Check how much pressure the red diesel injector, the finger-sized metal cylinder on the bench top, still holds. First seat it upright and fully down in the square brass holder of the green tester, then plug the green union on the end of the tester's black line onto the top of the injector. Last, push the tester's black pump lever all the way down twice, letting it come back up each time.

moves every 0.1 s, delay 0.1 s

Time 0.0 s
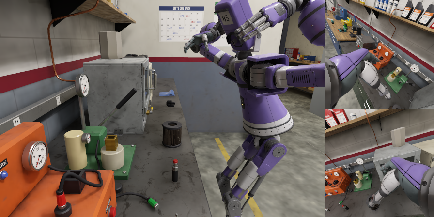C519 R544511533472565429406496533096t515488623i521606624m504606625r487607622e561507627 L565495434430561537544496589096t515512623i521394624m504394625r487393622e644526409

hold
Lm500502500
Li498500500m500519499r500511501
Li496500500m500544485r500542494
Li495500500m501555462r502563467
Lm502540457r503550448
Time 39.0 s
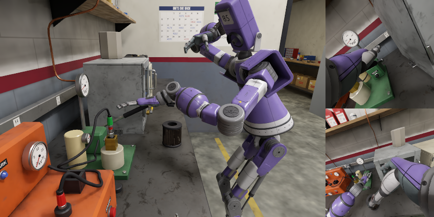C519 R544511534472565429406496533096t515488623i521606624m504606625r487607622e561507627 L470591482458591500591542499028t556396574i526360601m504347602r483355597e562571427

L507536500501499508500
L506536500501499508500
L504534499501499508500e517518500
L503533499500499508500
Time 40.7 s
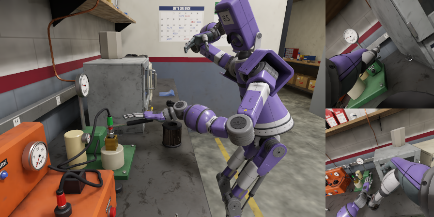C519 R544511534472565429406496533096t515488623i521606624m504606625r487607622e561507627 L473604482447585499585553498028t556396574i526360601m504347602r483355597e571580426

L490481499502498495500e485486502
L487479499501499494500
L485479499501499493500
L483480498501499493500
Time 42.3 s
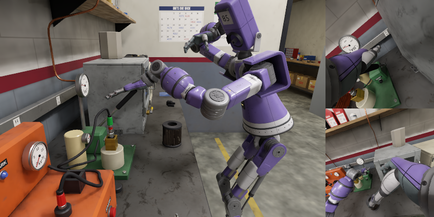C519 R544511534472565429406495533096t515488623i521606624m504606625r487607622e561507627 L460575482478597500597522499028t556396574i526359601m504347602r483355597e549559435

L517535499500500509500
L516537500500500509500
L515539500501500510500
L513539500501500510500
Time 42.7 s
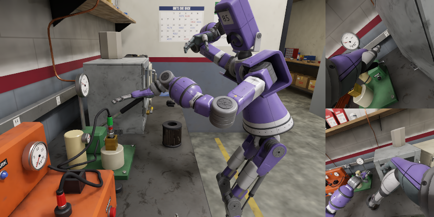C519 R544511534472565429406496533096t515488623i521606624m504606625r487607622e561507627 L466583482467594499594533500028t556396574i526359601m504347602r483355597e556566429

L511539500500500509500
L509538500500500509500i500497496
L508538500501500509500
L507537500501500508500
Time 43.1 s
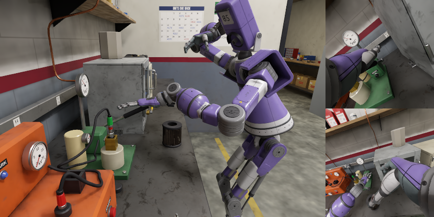C519 R544511534472565429406496533096t515488623i521606624m504606625r487607622e561507627 L470592482457590500590543499028t556396574i526359600m504347602r483355597e563572426

L506537500501499508500
L504536499501499508500
L503534499501500508500e516518501
L503532499501499508500e515517502
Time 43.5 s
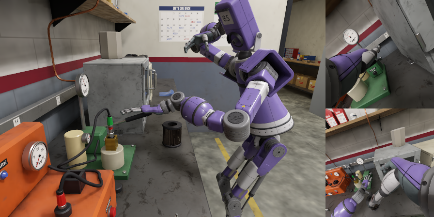C519 R544511534472565429406496533096t515488623i521606624m504606625r487607622e561507627 L472599482451587500587549499028t556396574i526359600m504347602r483355597e568577426

L502532499501499507500
L502531499501499507500
L502531499501499507500
L501529499501499508500
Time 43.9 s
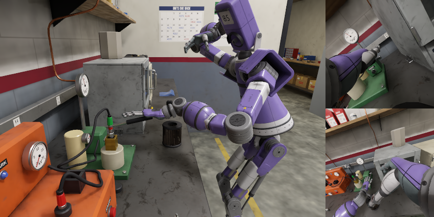C519 R544511534472565429406495533096t515488623i521606624m504606625r487607622e561507627 L473604482448585500585552499028t556396574i526359600m504347602r483355597e570579425

L501528499
L501526500
hold
L500524500502499505500
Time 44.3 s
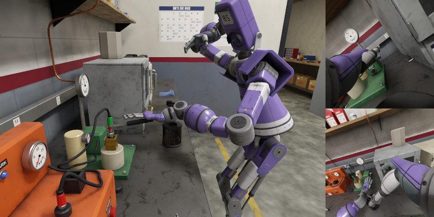C519 R544511534472565429406496533096t515488623i521606624m504606625r487607622e561507627 L473606482445584499584555498028t556396574i526359600m504347602r483355597e571581426

hold
hold
L499511500503499501500
L497498500503499498500
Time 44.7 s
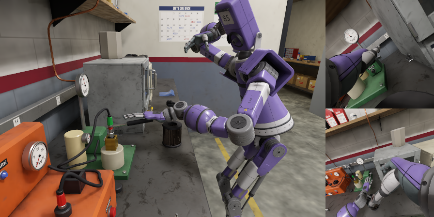C519 R544511534472565429406495533096t515488623i521606624m504606625r487607622e561507627 L473606482445584499584555498028t556396574i526359600m504347602r483355597e571581426

L492487499502499496500
L490482498501498494500
L487480498501498493500e483485504
L485479499501499493500e481483506
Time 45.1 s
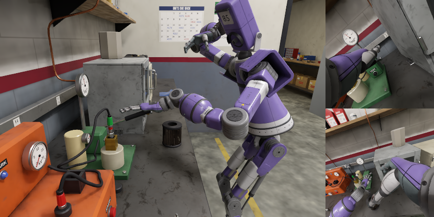C519 R544511534472565429406495533096t515488623i521606624m504606625r487607622e561507627 L471594482457590500590543499028t556396574i526359600m504347602r483355597e564573426

L483481499501499493500e481485509
L481480499501499493500
L481482499501499493500
L482485499501499494500
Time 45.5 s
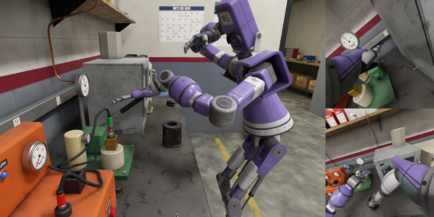C519 R544511534472565429406495533096t515488623i521606624m504606625r487607622e561507627 L465580482472596500596528499028t556396574i526359600m504347602r483355597e553563431

L489491499501500497500
L495494499501500499500
L502490499
L506480498
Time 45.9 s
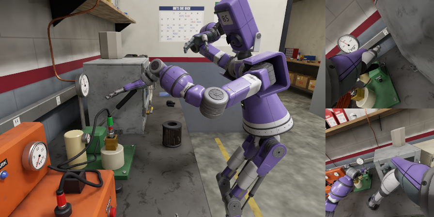C519 R544511534472565429406496533096t515488623i521606624m504606625r487607622e561507627 L460573482481598500598519499028t556396574i526359600m504347602r483355597e547557436

L513471496
L520467493500500501500
L528468485e512485481
L532475478e518487475
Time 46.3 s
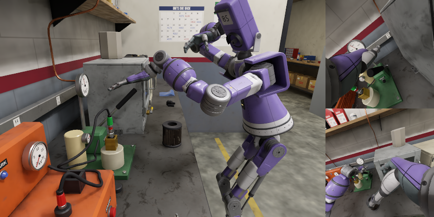C519 R544511534472565429406495533096t515488623i521606624m504606625r487607622e561507627 L465562480479598500598521500028t556396574i526359600m504347602r483355597e548553433

L534482474
L536487472
L535488472
L532490474
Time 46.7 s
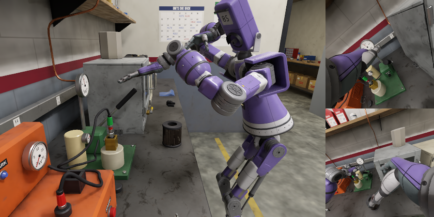C519 R544511533472565429406496533096t515488623i521606624m504606625r487607622e561507627 L480553469478598500598522500028t556396574i526359600m504347602r483355597e558549421

L527492479
L520494484
L510497492
hold
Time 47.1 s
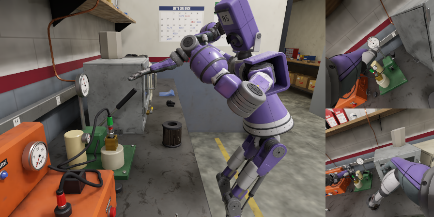C519 R544511533472565429406495533096t515488623i521606624m504606625r487607622e561507627 L491549460478598500598522500028t556396574i526359600m504347602r483355597e569547413

L499501500
hold
hold
L500501500
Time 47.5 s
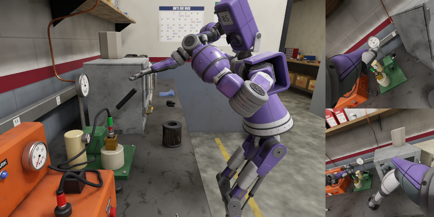C519 R544511533472565429406496533096t515488623i521606624m504606625r487607622e561507627 L492548459479598500598521500028t556396574i526359600m504347602r483355597e569547412

hold
L500502500
hold
hold
hold
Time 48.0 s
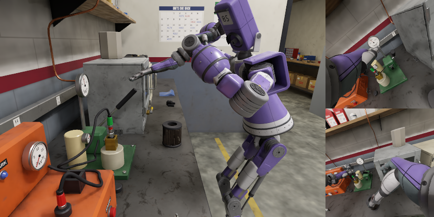C519 R544511533472565429406496533096t515488623i521606624m504606625r487607622e561507627 L492549459479598500598521500028t556396574i526359600m504347602r483355597e569547412

hold
hold
hold
hold
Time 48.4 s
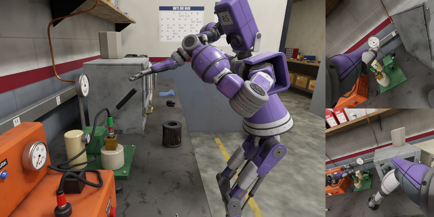C519 R544511533472565429406496533096t515488623i521606624m504606625r487607622e561507627 L492549459479598500598521500028t556396574i526359600m504347602r483355597e569547412

hold
hold
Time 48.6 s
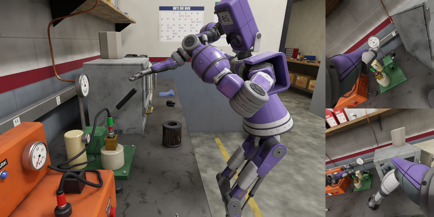C519 R544511533472565429406496533096t515488623i521606624m504606625r487607622e561507627 L492549459479598500598521500028t556396574i526359600m504347602r483355597e569547412

hold
hold
hold
hold
hold
hold
hold
hold
hold
hold
hold
hold
hold
hold
hold
hold
hold
hold
hold
Li500499499
hold
Li500498497
Li500499498
hold
Li500500499
hold
Li500499499
Li501496495
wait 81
Li500498497
hold
hold
hold
hold
hold
hold
hold
hold
hold
hold
hold
hold
hold
hold
hold
hold
hold
hold
hold
hold
hold
hold
hold
hold
hold
hold
hold
hold
hold
hold
hold
hold
hold
hold
done
